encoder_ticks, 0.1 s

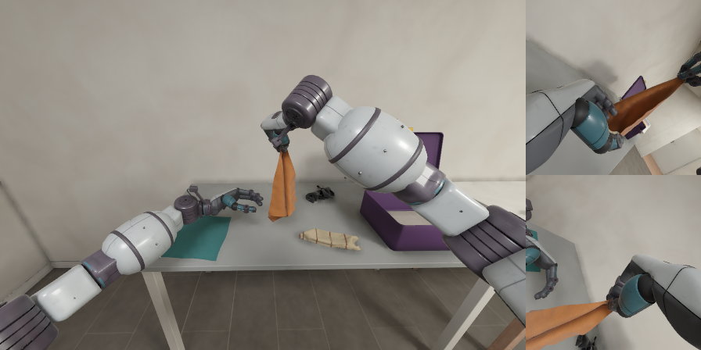R joints 107 30 -52 103 36 -80 10, 871 -61 1212, 55 -25 -80, 72 62 30, 0, tips 19 47 153, 29 60 154, 6 59 154. L joints 84 35 -54 74 141 -45 5, 854 30 993, -35 -93 -9, -94 35 -1, 44, tips 22 -26 153, 30 -90 155, 6 -90 154. Torso joints 404. Base. Head 0 24. Camera 239 0 1390, 91 0 -41, 0 -100 0
3264,2390,1452,3222,2458,1136,2156,0,19,47,153,29,60,154,6,59,154,3002,2449,1430,2889,3647,1534,2103,44,22,-26,153,30,-90,155,6,-90,154,404,0,0,2048,2048,2322

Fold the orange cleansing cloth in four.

3264,2391,1452,3222,2458,1136,2156,0,25,74,143,29,43,146,7,53,151,2999,2453,1425,2906,3642,1556,2115,44,22,-26,153,30,-90,155,6,-91,154,404,0,0,2048,2048,2322
